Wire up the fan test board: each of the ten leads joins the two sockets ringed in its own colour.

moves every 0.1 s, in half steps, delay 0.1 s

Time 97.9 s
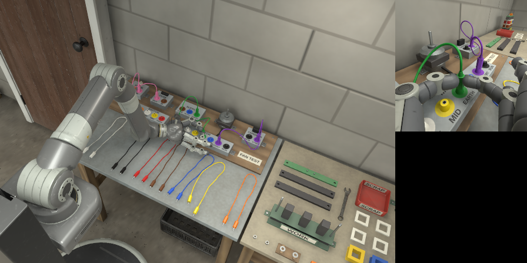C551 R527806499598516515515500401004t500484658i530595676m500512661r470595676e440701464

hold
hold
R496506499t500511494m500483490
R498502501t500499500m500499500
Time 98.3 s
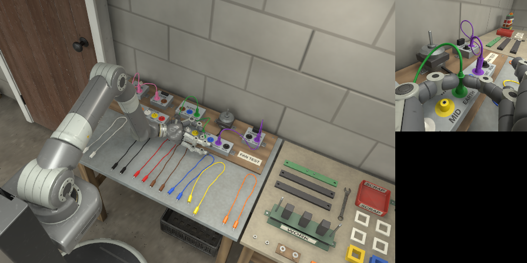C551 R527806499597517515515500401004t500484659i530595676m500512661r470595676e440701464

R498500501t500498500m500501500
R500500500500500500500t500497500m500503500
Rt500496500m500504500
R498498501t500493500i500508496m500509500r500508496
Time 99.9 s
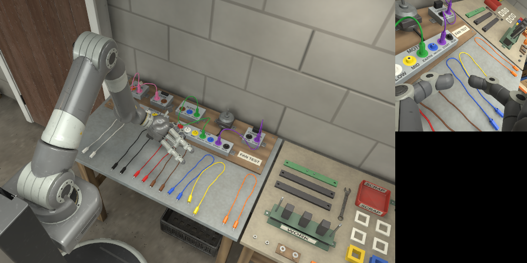C551 R506790472581558494517466407022t500476658i530625657m500522660r470625657e440659445

R485504432476494540500e546452429
R487506431478492539500
R485510433480490541500
R486516435484490540500
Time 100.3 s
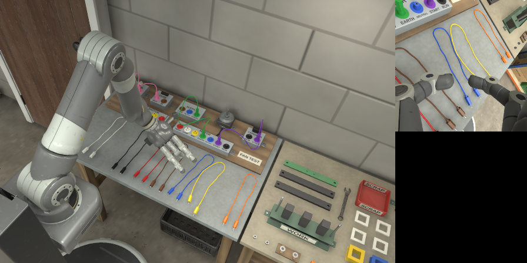C551 R502792457562577486534458416022t500476658i530625657m500522660r470625657e449649431

R488522435489490541500
R488528435491490540500
R489538439495492541500
R490550441499494542500
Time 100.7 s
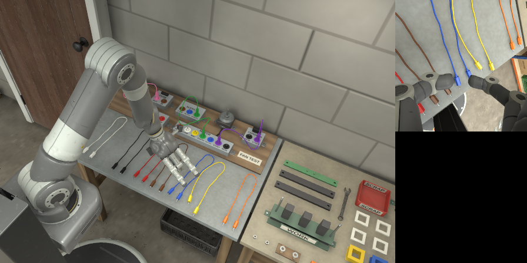C551 R498797443538591483552463423022t500476658i530625657m500522660r470625657e457644418

R494562448508500542500
R495570460514508542500
R497566476513510530500
R501558487508508514500
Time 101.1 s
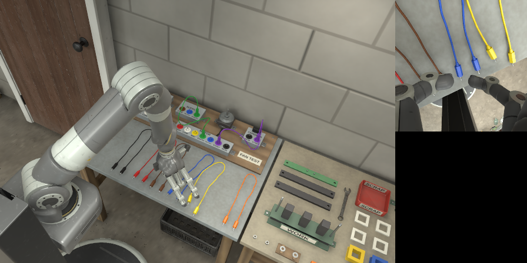C551 R496811433510599489558485420022t500476658i530625657m500522660r470625657e475651404

R499536496505504505500
hold
R499500498
hold
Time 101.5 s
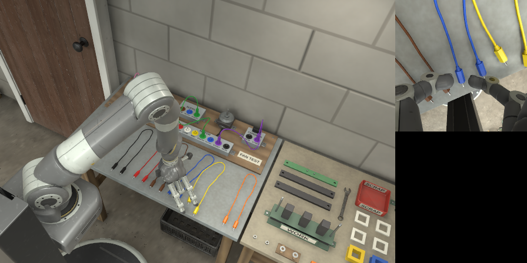C551 R495818432506599492557490418022t500476658i530625657m500522660r470625657e482657402

hold
R500512500500502500500
R500524500500504500500e501516525
R499524502e501516527
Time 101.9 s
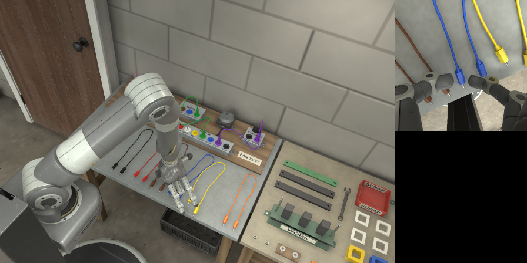C551 R495819432505600492556490418022t500476658i530625657m500522660r470625657e482658403

R499518502
R501510498
R501506498
hold
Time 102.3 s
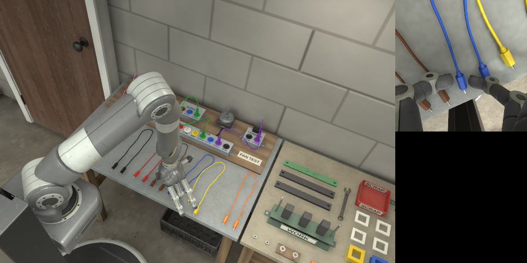C551 R495823432505599492556490417022t500476658i530625657m500522660r470625657e483661407

Rt500501501
hold
hold
Rt500505500m500495500
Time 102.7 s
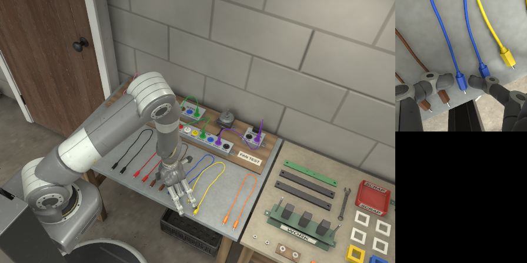C551 R495823432506600492556490417022t500476658i530625657m500522660r470625657e483661407

hold
Rm500495500
Rt500504500m500495500
Rm500495500
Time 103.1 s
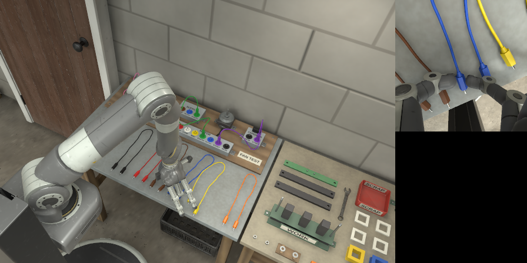C551 R495823432505600492556490417013t500480658i530625657m500517660r470625657e483661407

Rt500504500m500495500
Rt500500499m500499499
Rt500503497i500497502m500494496r500498501
Rt500507495i500493506m500488493r500495504
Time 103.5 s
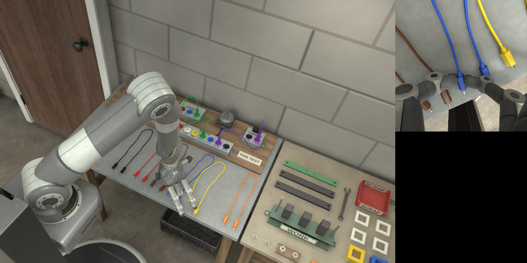C551 R495823432506600492556490417008t500482658i530625657m500514661r470625657e482661407

Ri500493506r500493506
Rt500507497i500492506m500489495r500492506
Ri500492506m500488494r500492506
Rt500508496i500492506m500487493r500492506
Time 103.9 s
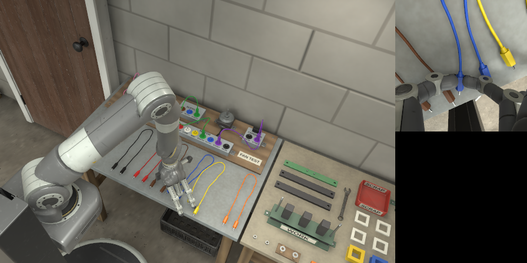C551 R495823432506599492556490417005t500483657i530616664m500512660r470616664e483661407

Rt500509496i500492505m500486492r500492505
Ri500492505r500492505
R500498500i500492505r500492505
R500490500i500492505r500492505
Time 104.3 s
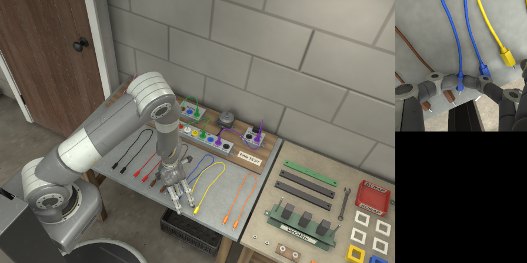C551 R495823432506599492556490417005t500484658i530606670m500512660r470607670e482661407

R500480500t500509495i500492504m500485491r500492505
R500472500
R502454501499504496500i500496502
R504424505501508489500i500497501
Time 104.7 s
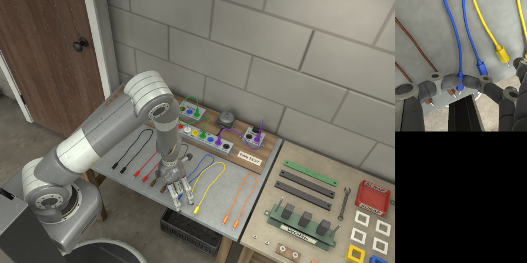C551 R495818432506599492555490417005t500484658i530597675m500512660r470599675e481658404

R506398513505512480500
R510386522506518469500
R517392532506524463500
R525408545506524463500
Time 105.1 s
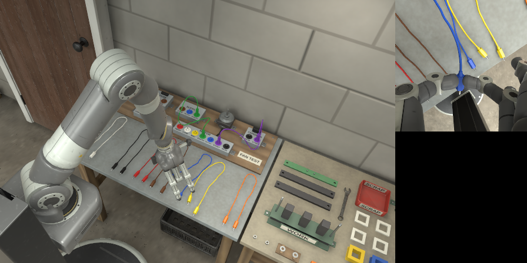C551 R498795436523597494543484411005t500484658i530595676m500512660r470598675e464641403

R534430553505522465500
R539452558505522465500
R541470565505522465500
R543484573506522463500
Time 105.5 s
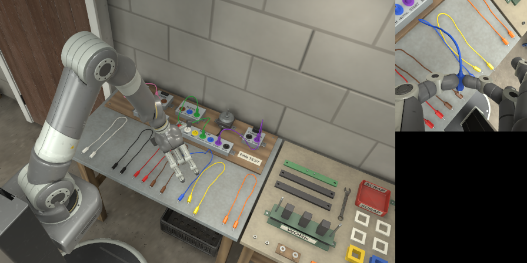C551 R506781448547588492521480404005t500484658i530595676m500512660r470598676e448635409

R552492581507524459500
R559494591508526454500e495564599
R562496603507528450500e494582610
R561500605509528450500
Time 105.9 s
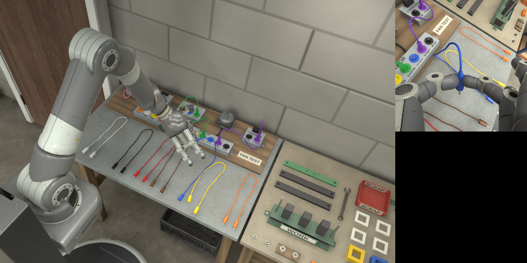C551 R518778466569571484496482402005t500484658i530595676m500512660r470598676e446644427

R558506602508526454500
R552520589508522460500
R547534578507520465500
R540558559504516470500e506634567
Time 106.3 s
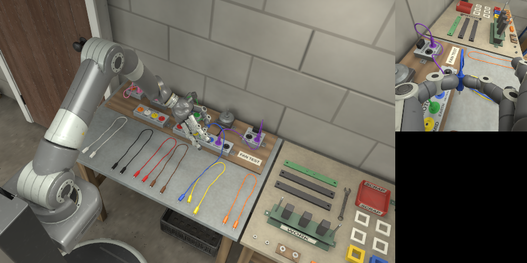C551 R531780486583548472473492404005t500484658i530595676m500512660r470598676e443666449

R529584537503512474500e520638550
R524592518503508481500e520624534
R516578506
R510556499
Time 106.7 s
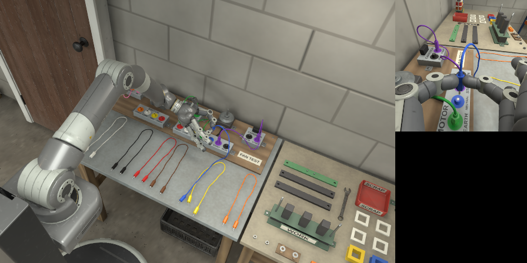C551 R537796494587535465463500407005t500484658i530595676m500512660r470598676e446695461

R505526496
R501508498
hold
hold
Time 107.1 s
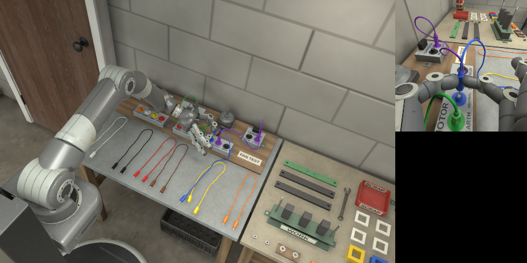C551 R538801494588534466464500407005t500484658i530595676m500512660r470598676e447701462

hold
hold
hold
hold
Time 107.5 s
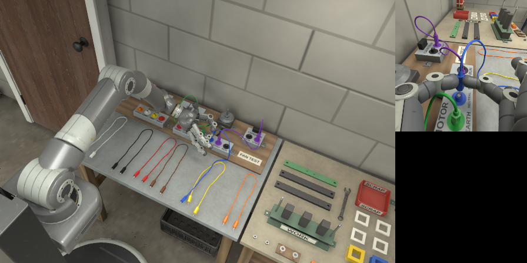C551 R538801494588534466464500407005t500484658i530595676m500512660r470598676e447701462

hold
hold
R502506499
R504510499
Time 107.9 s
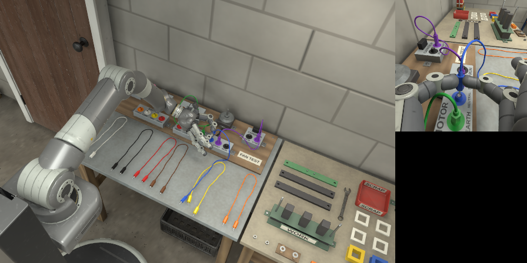C551 R538801494588534466464500407005t500484658i530595676m500512660r470598676e447701462

R502512499
R500508500
R500506500
R500504500
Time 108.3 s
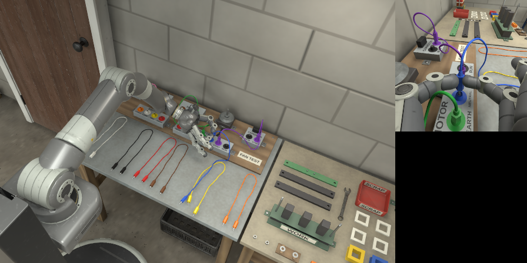C551 R538803494588534466464500407005t500484658i530595676m500512660r470598676e448703462

R496504501
R490504503
R488504503
R487502504
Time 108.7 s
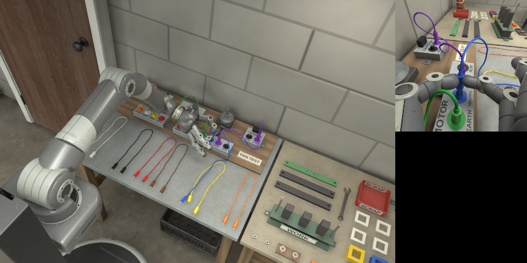C551 R538804494588534466464500407005t500484658i530595676m500512660r470598676e447704462

R485502506
R485502506
hold
R492502502
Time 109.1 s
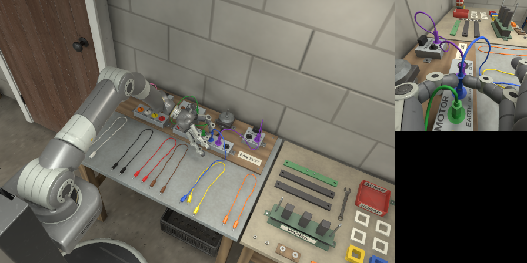C551 R536803495588534466464500407005t500483658i530595676m500512661r470598676e446704463

hold
hold
hold
hold
hold
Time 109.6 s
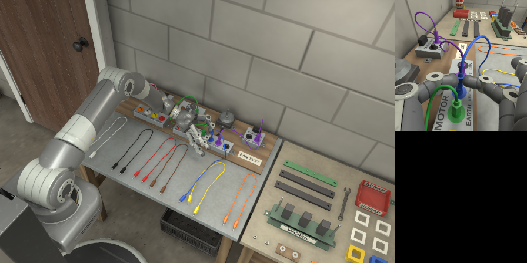C551 R536803495588534466464500407006t500483658i530595676m500512661r470598676e446704463

hold
Rt500512493i500501500m500481489r500501499
R492504502t500518489i500502499m500473481r500502499
R490506503t500520486i500501500m500469477r500501499
R490510503t500521486r500499500
R492512502501500502500i500499501m500468476
R492514502r500497501
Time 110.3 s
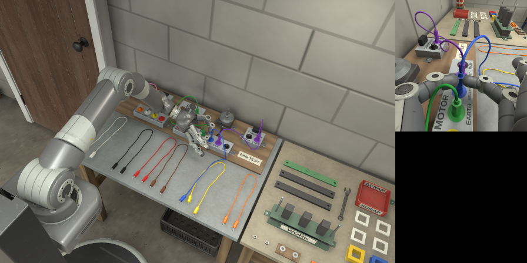C551 R535804495588533466464500407005t500484659i530597675m500512661r470598675e446704463

R492514502
R492514502
R492516502
R492518502
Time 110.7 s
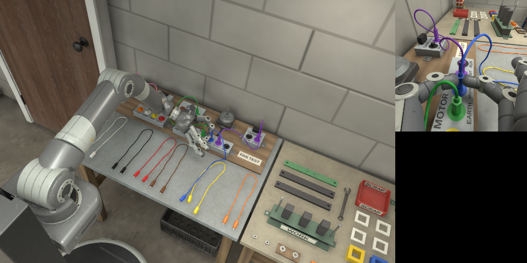C551 R535805495588533466464500407005t500484659i530595676m500512662r470596676e446706463

R492518502
R492520502
hold
hold
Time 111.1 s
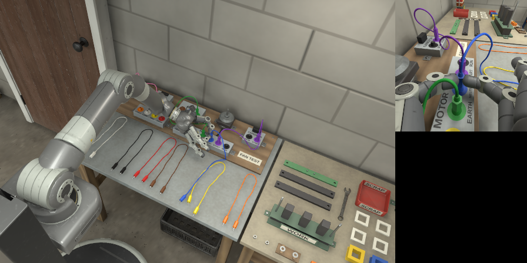C551 R536806495588533466464500407005t500484659i530595676m500512662r470596676e446707463

R492514502
R492510502
hold
hold
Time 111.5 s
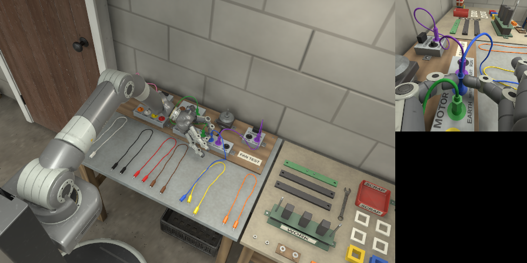C551 R535806495588533466464500407005t500484659i530595676m500512662r470596676e446707463

R496504501t500511493m500482489
R498500501t500500501m500499500
Rt500498500m500501500
Rt500497500m500503500
Rt500496499m500504499
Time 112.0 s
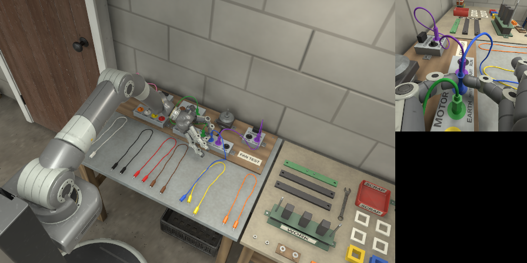C551 R535806495588534466464500407006t500483660i530595676m500513662r470596676e446706463

R500498500t500494499i500508496m500507499r500508496
R491490505t500497499i500517491m500505499r500518490
R481476507i500518489r500520488
R468450513i500514490r500518488
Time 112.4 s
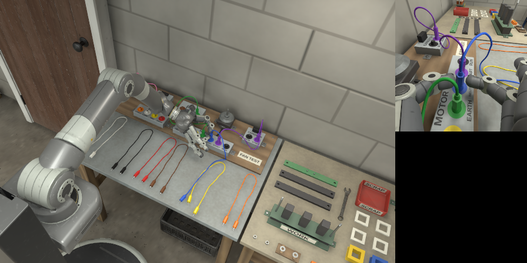C551 R534805495588534466464500407017t500478659i530603673m500519661r470603672e445705463

R458426512499500502500i500507495m500500499r500512490
R456414500493494512500t500501500i500508494r500508493
R464414483486488523500r500505496
R468426459480484533500e521374440
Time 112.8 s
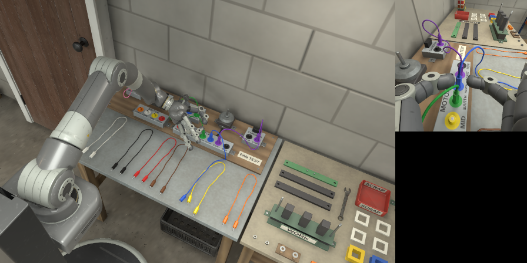C551 R526791497587537467466496406018t500478658i530614666m500519660r470621660e441690461

R469448426472480541500i500505496r500501499
R468470401467476547500i500505495
R470484392468474549500i500505495
R475492395470472548500i500505496
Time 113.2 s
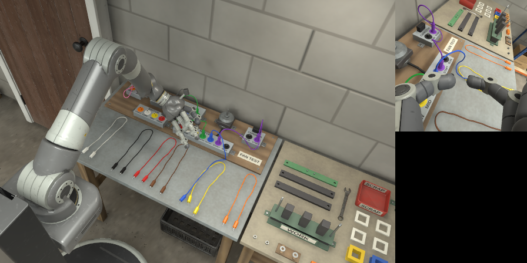C551 R519780483578555472486471405017t500479658i530620661m500519660r470622659e446663445

R479500396474470547500i500503497r500503497
R480504398477470544500i500505496r500503497e534440401
R480506400480468541500r500503497
R481512402482468540500r500503497
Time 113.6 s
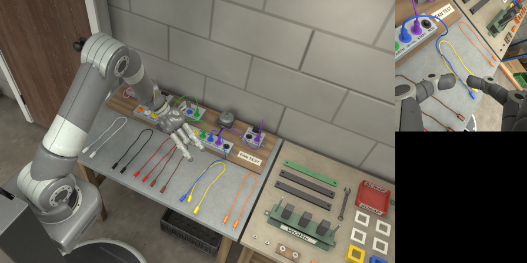C551 R513779460563574476521454414017t500479658i530623659m500519660r470619662e453646425

R481518402484468538500r500503497
R481528404487468537500r500503497
R482540405491470536500
R485556409494472537500r500505496
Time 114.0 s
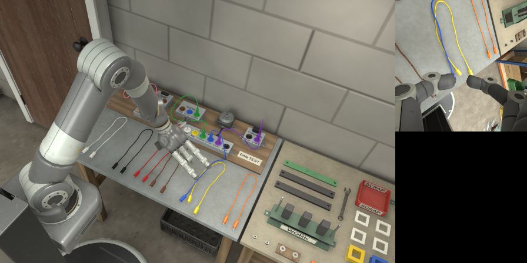C551 R508784439546587480554455429017t500479658i530625657m500519660r470616664e456638407

R484576415497474540500
R488592429503478539500e588544442
R492602448510484535500r500505496
R495596468512492528500r500504496
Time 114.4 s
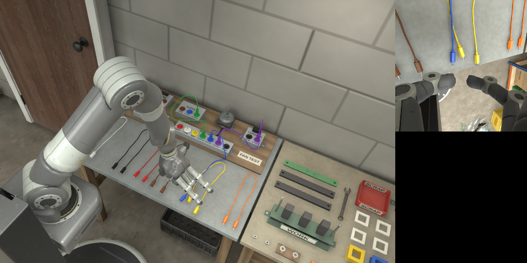C551 R504800421523596485578473443017t500479658i530625657m500519660r470620661e470643394

R500576484511502518500
R500550494508506508500r500504496
R499522498
hold
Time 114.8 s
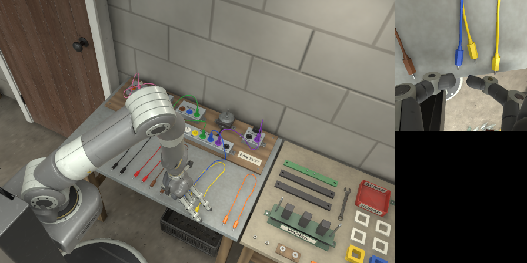C551 R503817417508599494581490443017t500479658i530625657m500519660r470620661e485656388

hold
hold
R498512501500504500500
R499524502500508500500
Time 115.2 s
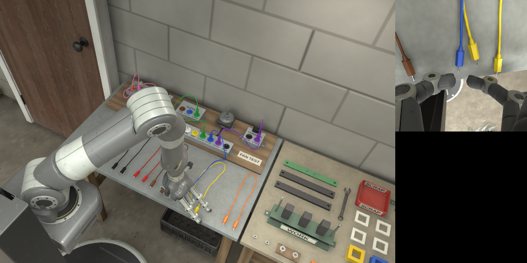C551 R503818417509599494581490442017t500479658i530625657m500519660r470621660e485656389

R499524502500506500500r500505496
R503518503
R513510515r500503497
R520502528
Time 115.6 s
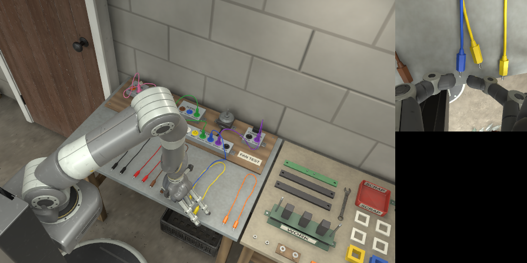C551 R503822417508599494579490439017t500479658i530625657m500519660r470624657e487660392

R524498533
R523500531
R516502520
R506502507
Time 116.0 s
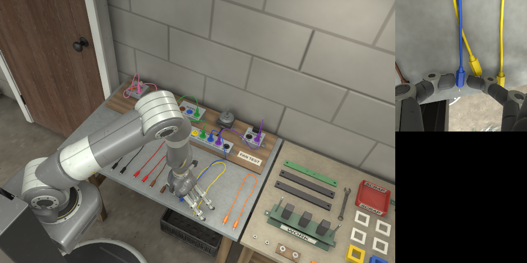C551 R507823424508599494579490439017t500479658i530625657m500519660r470625657e489663392

hold
hold
hold
Rt500504499m500496500
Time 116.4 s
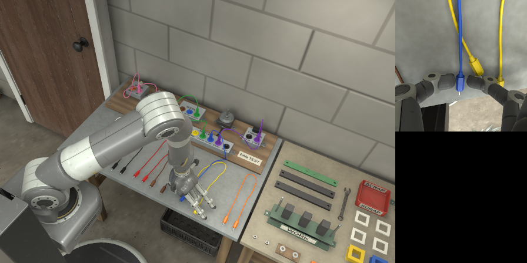C551 R508823424508599494579490439017t500479658i530625657m500519660r470625657e489663392

Rt500505499m500495500
Rt500505500
Rt500504500m500495500
Rt500503500m500495500
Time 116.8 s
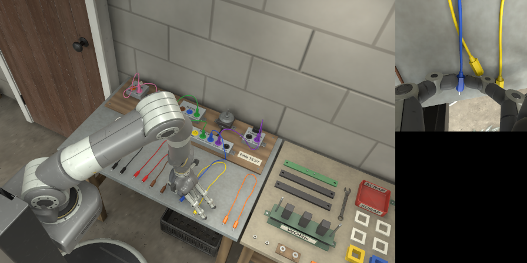C551 R508823424508599494579490439008t500483658i530625657m500515660r470625657e489663392

Rt500499500m500499500
Rt500502498i500498502m500496497r500498502
Ri500495505m500495496r500493506
Rt500505498i500493506m500493497
